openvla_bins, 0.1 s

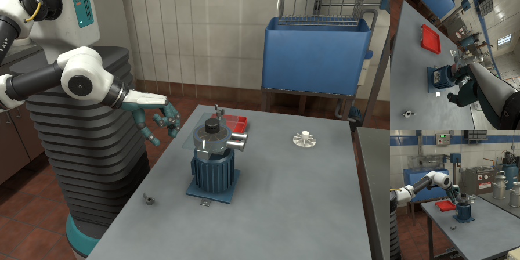R -74 14 687, 37 87 32, 79 -48 38, 29, tips 15 25 124, 24 69 126, 7 68 125, -10 40 66, -22 39 59. Base. Camera 552, -6 -84 -53

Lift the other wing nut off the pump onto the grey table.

139 118 130 135 130 135 77 128 128 128 128 128 128 128 128 128 128 128 128 128 128 128 128 128 128
